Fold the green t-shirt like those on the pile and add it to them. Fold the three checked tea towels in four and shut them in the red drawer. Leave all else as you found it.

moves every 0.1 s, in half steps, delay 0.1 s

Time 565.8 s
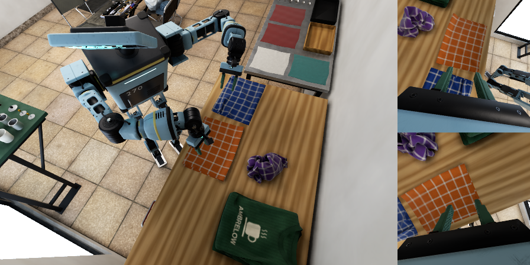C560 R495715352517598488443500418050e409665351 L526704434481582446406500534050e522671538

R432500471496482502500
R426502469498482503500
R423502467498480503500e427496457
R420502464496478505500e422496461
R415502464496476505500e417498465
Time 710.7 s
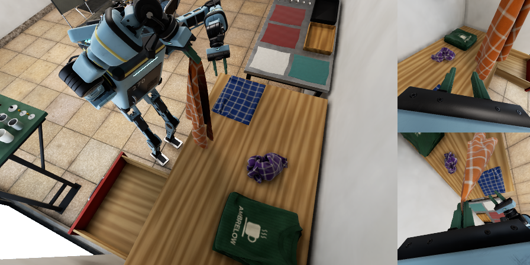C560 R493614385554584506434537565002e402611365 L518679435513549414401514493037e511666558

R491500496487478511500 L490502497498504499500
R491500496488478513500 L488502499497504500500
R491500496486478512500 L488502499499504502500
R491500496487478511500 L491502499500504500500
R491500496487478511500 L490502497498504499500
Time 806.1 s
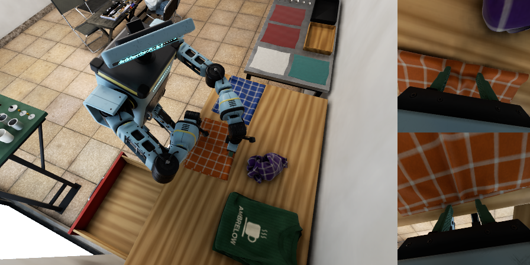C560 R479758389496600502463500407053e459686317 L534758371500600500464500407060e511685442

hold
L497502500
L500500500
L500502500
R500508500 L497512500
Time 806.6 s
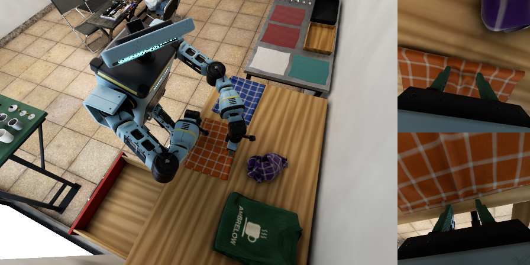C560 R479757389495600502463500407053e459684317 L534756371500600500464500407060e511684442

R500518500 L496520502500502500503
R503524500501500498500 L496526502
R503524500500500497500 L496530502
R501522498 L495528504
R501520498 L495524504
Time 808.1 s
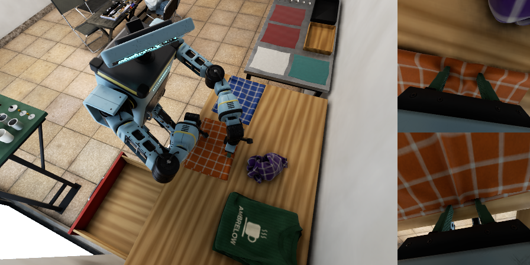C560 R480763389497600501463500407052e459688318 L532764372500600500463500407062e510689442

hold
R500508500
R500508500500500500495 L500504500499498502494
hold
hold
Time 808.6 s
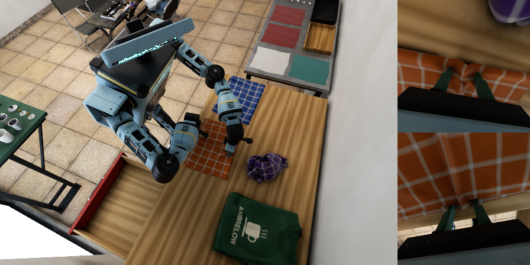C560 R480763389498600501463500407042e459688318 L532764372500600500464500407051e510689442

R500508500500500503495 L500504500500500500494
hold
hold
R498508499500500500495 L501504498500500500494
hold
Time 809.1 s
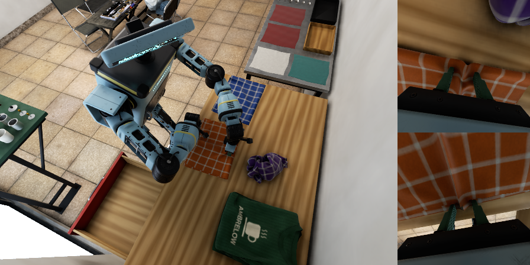C560 R480763389497600501463500407033e459688318 L532764372500600500464500407040e510689442

hold
R498508499502500501495 L500504500499500502494
hold
hold
R498508499499500502495 L500504500500500500494
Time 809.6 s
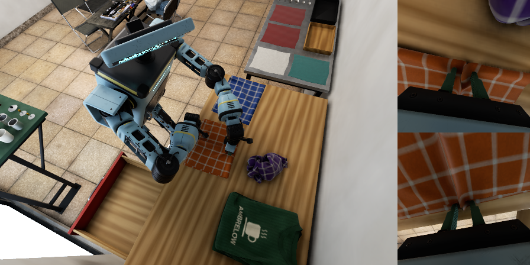C560 R480763389498600502463501407028e458688318 L532764371500600500463500407034e510689442

hold
hold
R500508500502500501495 L500504500500500500494
hold
hold
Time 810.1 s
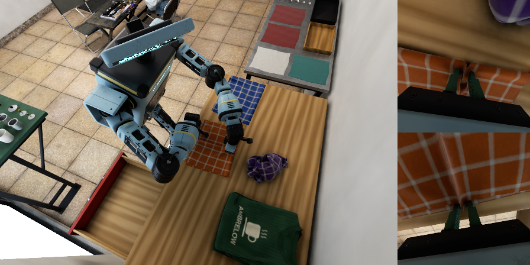C560 R480763389497600501463500407019e459688318 L532764372500600500463500407022e510689442

R498508499499500502495 L500504500500500500494
hold
R498508499502500501500
R498508499502500501495 L501504498499500502493
hold
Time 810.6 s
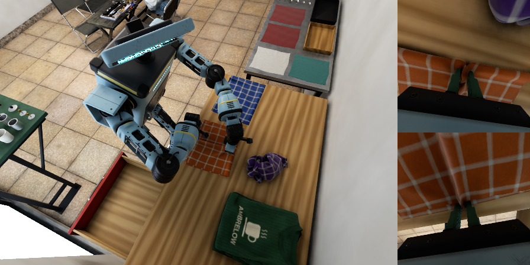C560 R480763389497600502463500407010e458688318 L532764371500600500463500407011e510689443

hold
R500508500499500502497 L502504501500500500497
L502504501500500500497
R498508499502500501504
hold
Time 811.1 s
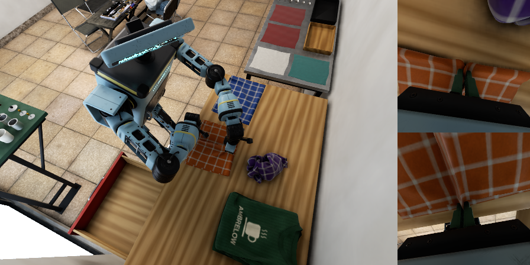C560 R480763389497600501463500407004e459688318 L532764371500600499463499407007e511689443

R498508499500500500495
hold
hold
R498508499500500503500
hold
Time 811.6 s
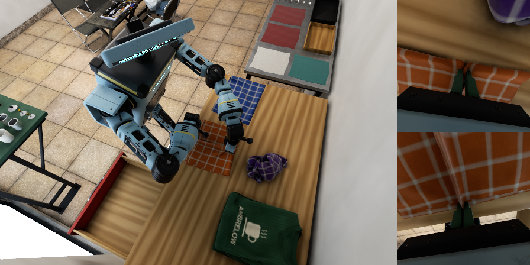C560 R480763389498600501463501407002e458688318 L532764371500600499463499407007e511689443

hold
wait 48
R498498499 L502496501
R498490499 L500486503
R501478498 L499476502500500500495
R500470500 L500470500
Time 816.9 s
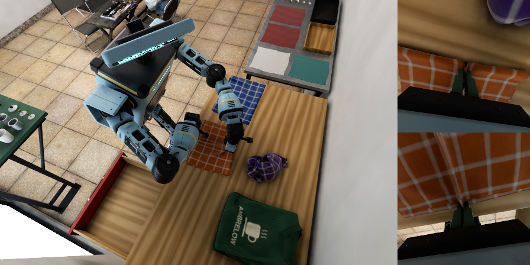C560 R480761389497600502463500407002e458688317 L532762372500600500463500407006e511688443

R500470500e504478498 L498470499e507476500
R500472500e504476498 L497472500
R500476500 L499474502
R500480500 L499480502
R500488500 L500490500
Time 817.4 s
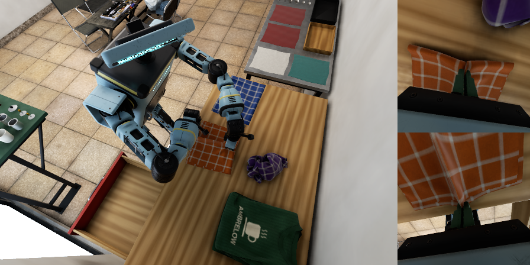C560 R480753389497600502463500407002e459682317 L532754372500600499463499407003e514682445

L500498500
L500500500
hold
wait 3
R500492500 L500490500
R500480500 L500480500
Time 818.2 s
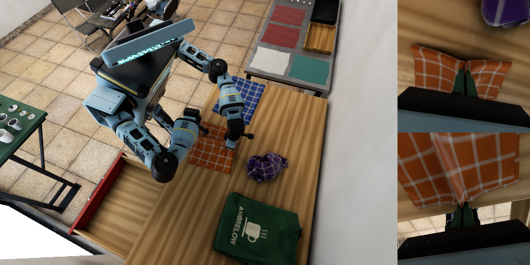C560 R480752389497600502463500407002e459682316 L532753372500600499463499407003e514682445

R500472500 L500472500
R500470500 L497468500
R500466500 L497464500
R500464500 L500464500
R500460500 L500460500
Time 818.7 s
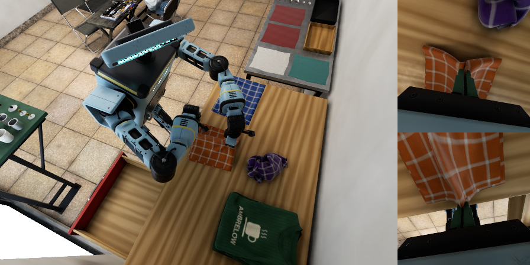C560 R480745389497600502463500407002e459678316 L532745372500600499463499407003e515678446

R500460500 L497458500
R500458500 L497456500
R500456500 L500454500
R500456500e500468500 L500454500e500468500
R500458500 L500454500
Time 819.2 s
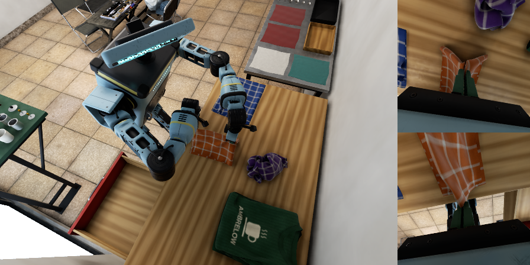C560 R480733389497600502463501407002e458671315 L532733372500600499463499407003e516672447

R500456500 L499454502
R500458500 L499458502
R500460500 L500460500
R500462500 L500460500
R500466500 L500464500
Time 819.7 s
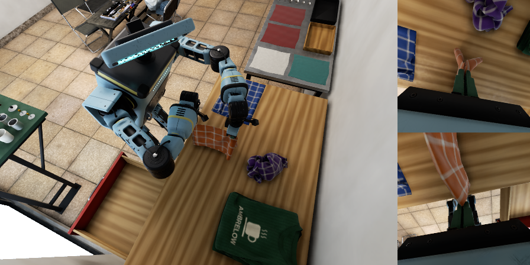C560 R480721389497600502463501407002e458664315 L532721372500600499463499407003e516665448

R500470500 L498468499
R503472500 L498472499
R500478500 L500476500
R500488500 L500486500
R500496500
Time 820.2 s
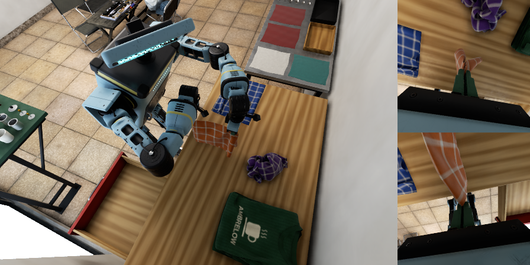C560 R480713389497600502463501407002e457660315 L532712372500600499463500407003e515660447

hold
hold
hold
hold
hold
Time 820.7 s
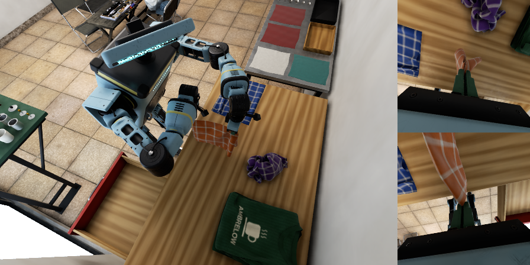C560 R480712389497600502463501407002e457659315 L532712372500600499463500407003e515660447

hold
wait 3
B500500499
B500500495
B500500488
B501500481
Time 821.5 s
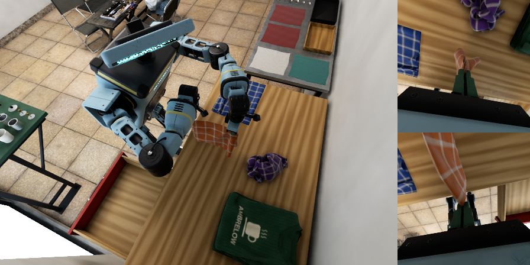C560 R479712388497600502462500407002e457659315 L531712370500600499462499407003e515660447

B501501474
L500500500 B501501466
B502501459
B502501454
B502501448
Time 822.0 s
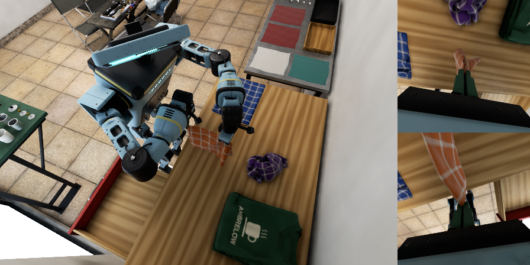C560 R473712380497600502451501413002e443659310 L522712356500600500451500413003e516660435

B502501442
B503501437
B503501432
B503501428
B503501425
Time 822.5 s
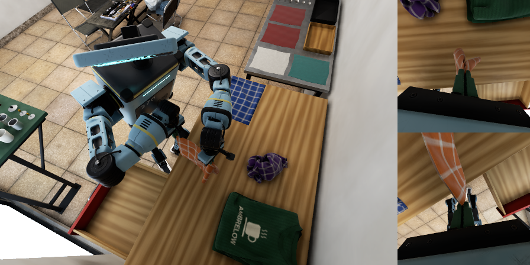C560 R459713367498600503432501427002e415659306 L501712332500600500432500427003e514660411

B503502422
B503502420
B503501418
B503501419
B503501418
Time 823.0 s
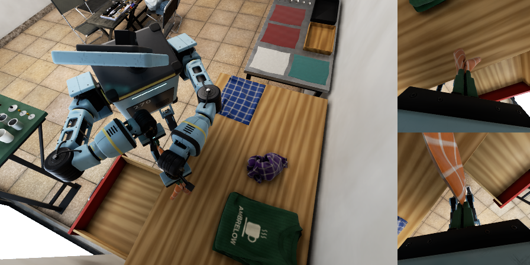C560 R437712355499600503413501451002e377659311 L466712309500600500413500451003e503660381

B503502418
B503502420
B503501422
B504501424
B503501428
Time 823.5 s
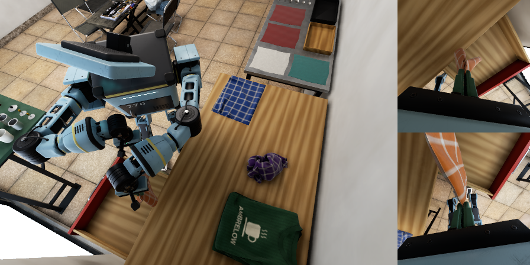C560 R412712351500600504402501480002e341659327 L426712298500600500402500480003e482660355

B503501432
B502501436
B502502440
B502501446
B502501452
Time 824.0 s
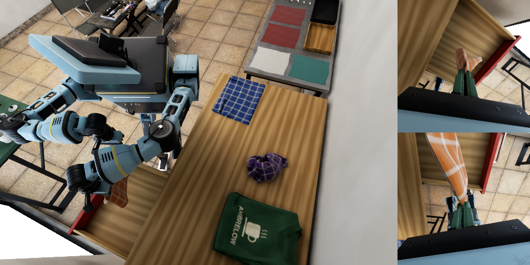C560 R392712353501600504400501505002e316659349 L392712299500600500400500505003e460660339

B502501458
B502501465
B501500472
B501500479
B500500486
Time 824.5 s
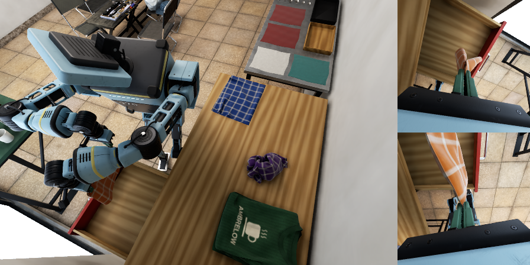C560 R381713357501600504402501519002e305659364 L373712302500600500402500519003e445660332

B500500493
hold
hold
hold
hold
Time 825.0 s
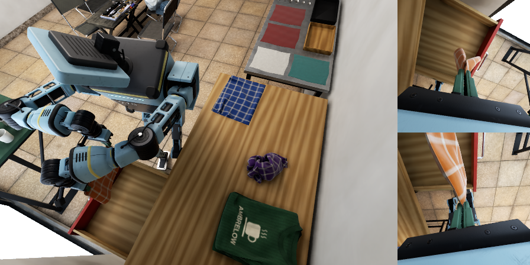C560 R379713357501600504402501521002e303659367 L371712303499600500402499521003e443660332

R494498498500494500500 L505500496500494500500
R489498495500488500500 L511502491500488500500
R485500489502484501500 L514502488500484500500
R483502486500482503500 L513502485498484499500
R481502482499482502500 L514502481497482500500
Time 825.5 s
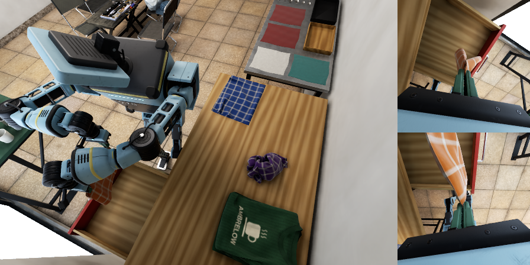C560 R377712356500600504401500511002e301660368 L373712301499600500401500511003e444660331

R478502479500482500500 L516502477499480502500
R477504474502480501500 L520504475499478502500
R477506471500476503500 L520506472498478503500
R475508467499476504500 L520508472498478503500
R474508461499476504500 L521508471498476503500
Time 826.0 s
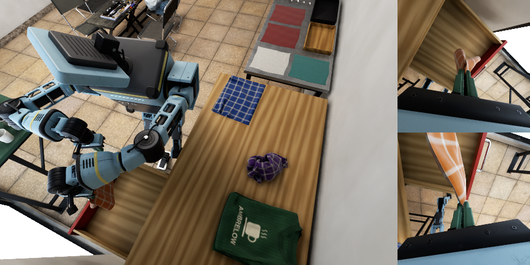C560 R371714349498600504400498491002e299662370 L378714294498600498400498491003e448661329

R473510458501474506500 L519508470498474503500
R473512456500474507500 L520510465496472505500
R473512448498472506500 L521514464496472505500
R474514447498472506500e506502495 L520516465495472506500
R474516444497472508500e507500493 L520516465495472506500e521502495
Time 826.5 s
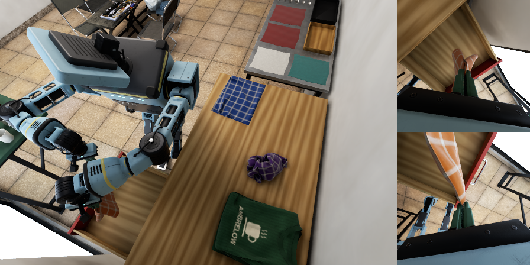C560 R363717336492600503406493467002e299664370 L384717285495600494406493466003e453663328

R472518440496472509500e511500491 L520516465495472506500
R473520438496472509500 L519518464494472508500
R475522435494472508500 L519522464493472507500
R475522432494472508500 L517524466493472507500
R475522432493472510500 L515524466491472509500
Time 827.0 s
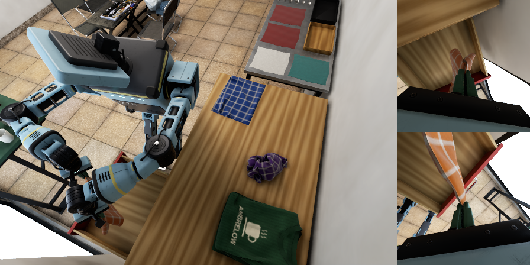C560 R356722319484599496419485443002e302665367 L389722276491599486419485443003e458665326

R478524432491472509500 L515524466490472507500
R480526432491472509500 L513524468490472507500
R480526432490474510500e519506487 L512526469490474507500
R482526433489476509500e519506487 L511528468490474507500
R484526434490476507500e518510488 L509526470488474506500
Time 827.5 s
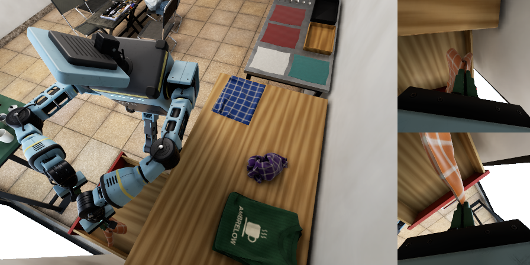C560 R349729300478596484438474426002e307668363 L393729267489596475438473426003e461670325

R485528435490476507500 L507526473488476506500
R486526438488478506500 L506526475489478505500
R489524440488480506500 L506526475489478505500
R491522444488480506500 L504522478489480505500
R492524450489482505500 L502524480490482503500
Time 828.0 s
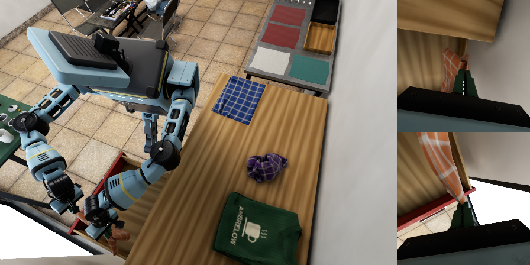C560 R345737283476593471456463418002e312672360 L395737259491592463457462418003e461674325

R494520454490484503500 L504522481490484503500
R495518462492488504500 L502516484490488503500
R499510477493492503500 L501508491494492501500
hold
L500500500
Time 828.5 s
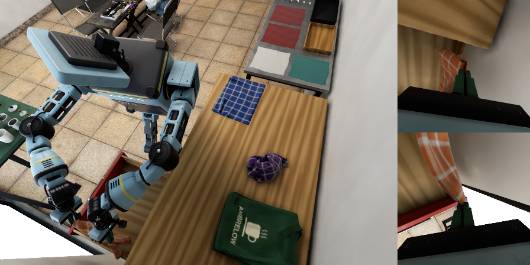C560 R344741273477589462467456416002e316676358 L395741255494589455467456416003e459677326

R499500502
hold
hold
R500500500
hold
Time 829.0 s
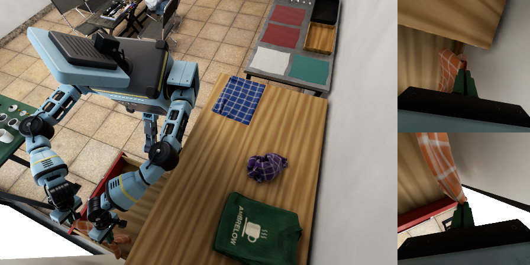C560 R343741273477589462467456417002e316676358 L395741255494589455467456416003e459677326

hold
hold
hold
hold
hold
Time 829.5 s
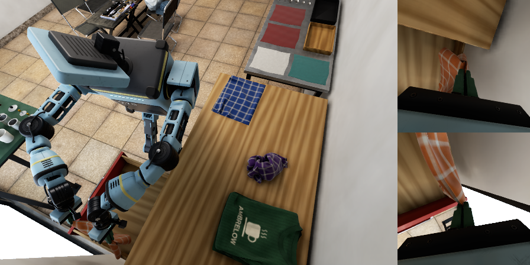C560 R343741273477589462467456417002e316676358 L395741255494589455467456416003e459677326

hold
hold
hold
hold
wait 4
R500510497503500500500 L500510497e493500503
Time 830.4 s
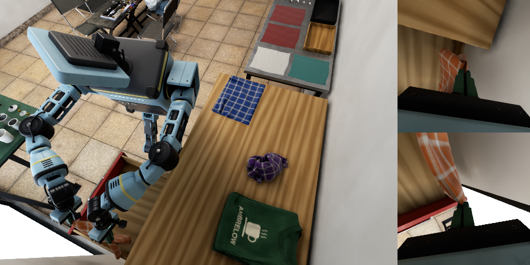C560 R343741273477589462467456417002e316676358 L395741255494589455467456416003e459677326

R498520496 L498520496503500500500e485506504
R499526494503500500500 L496526495
R498528496 L498528496503500500500
R498526496501500498500e510508497 L498528496503500500500
R500532500504500498500 L501532498
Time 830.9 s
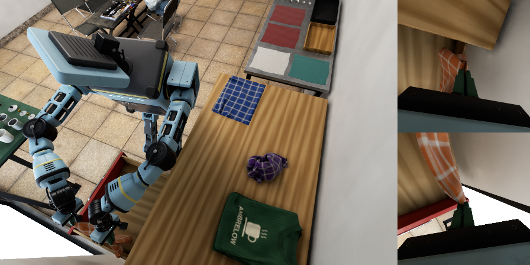C560 R343746272478590464467458416002e318679358 L395746254494590457466458416003e455680327

R502536501504500498500 L500536503504500498500
R504540505504500498500 L504540505507500497500
R505534511507500497500 L503536510507500497500
R506528519510500497500 L506528516508498496500
R509522529514500495500 L512522528511498495500
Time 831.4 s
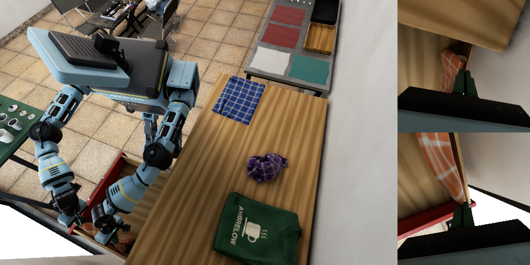C560 R343756273480593468466463414002e321684357 L395756255496592462465463414003e450686329

R513520537514500495500 L515520538514500495500
R515522538511500495500 L516522539512500497500
R515526538510500497500 L513526537510500497500
R514530535507500497500 L514530532507500497500e524504495
R513534534504500498500e491508506 L514532532504500498500
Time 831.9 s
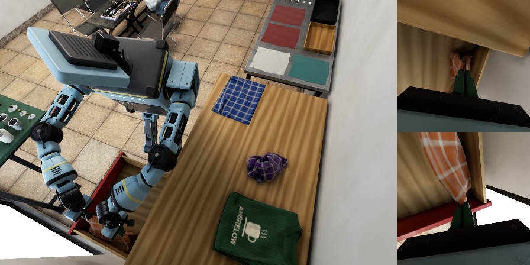C560 R347762282483596478464473411002e319687358 L399762265500596471465473410003e455688328

R511536533 L514534532
R512532528 L511536530500502500500
R512538528 L510538527500504500500
R511536525 L510536527499504502500
R511536525497498500500 L511536525499504502500
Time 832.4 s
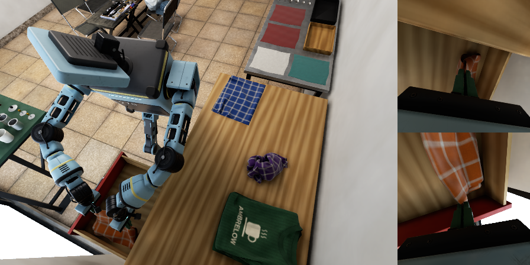C560 R350772291484597479464475410002e317691360 L402772273500596472463474411003e462691328

R510536527496498502500 L511536525497504500500
R508536526496500502500 L510536524496506502500
R510532524494500501500 L510534524495506504500
R511534525494500501500 L510532524495506504500e520508500
R510532524494500501500 L510532524494506501500
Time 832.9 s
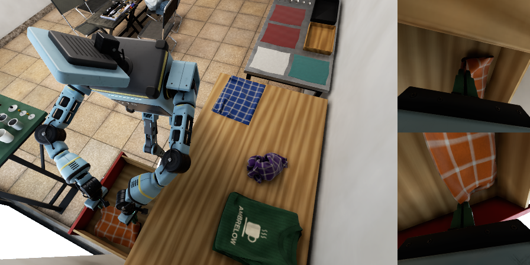C560 R353782298483596476465471411002e316696363 L405782280497595469459471414003e469695328

R510528524496500502500 L511528523494506501500
R510524524495500504500e500508503 L510526524496506502500
R510518524495500504500 L510520524496504502500
R511516525496500502500 L510516524496504502500
R508514526497500500500 L508512523496506502500
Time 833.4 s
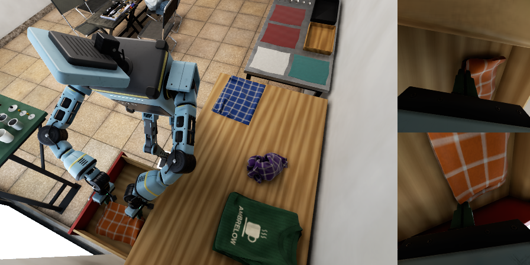C560 R356789305481594471465466413002e316700364 L408789287493593465455466417003e474698328

R510512524497500500500 L511512523496506502500
R509508521497500500500 L509510521499504502500
R506506519497500500500 L508506520499504502500
R503504512 L505502511
hold
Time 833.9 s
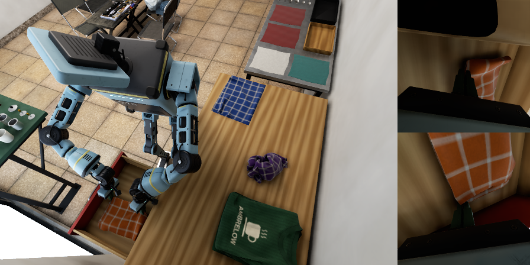C560 R358792311480593468466463414002e314702366 L410792293489592463452463421003e479699329

L500500500
hold
hold
R502504504 L501504506500502500500e508512506
R503508510 L503508510500504500500e513518509
R505508514 L506510512500504500500e514518508
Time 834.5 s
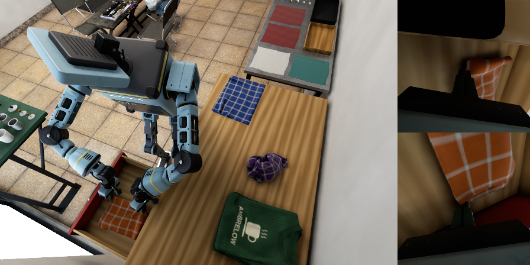C560 R359793312480593468466463414002e314703366 L410792294489592463451462421003e480701330

R505508514 L506510512500504500500e513514507
R503510512 L505512514500504500500e511512505
R503508510 L505510511500504500500
R503506507 L504510508
L502506504503502500500
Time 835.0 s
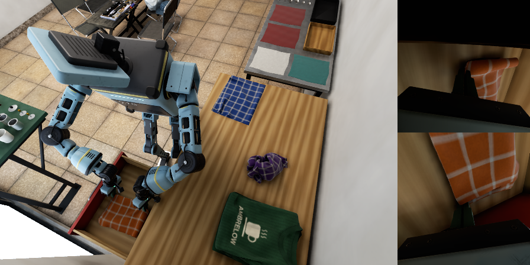C560 R360794315480592467466462414002e314704367 L412794297487592462448462424004e483704331

hold
hold
hold
R503506507503498500510 L502504501501500498510
R503506510503498500507 L504504505501500498505
R505506514506500499512 L504502508504500498510
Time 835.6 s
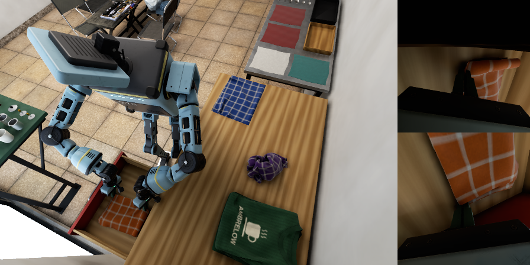C560 R360794315480592467466462414004e314704367 L412795297487592463447462424006e483704331

R507508517 L504498508
R508508520507498497509 L503496507501500498515
R508508520507498497500 L503498507502500497500
R508508520507500497510 L503498510504500498509
R508500520510500497500 L503490512505500496500
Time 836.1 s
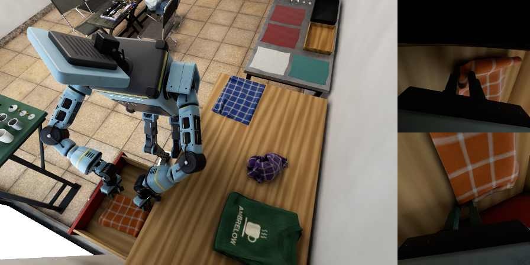C560 R360794316481593469466463414022e314704367 L413795299489593465447465423024e484704331

R508490526512498497503 L505482514508500496500
R508470520512498497500 L505464514509498494500
R505452514512500497500e487466493 L506454516510494493500e503466490
R506450516514500495500e487464493 L506450516512492494500e501464488
R506454516514500495500 L507452515512494494500
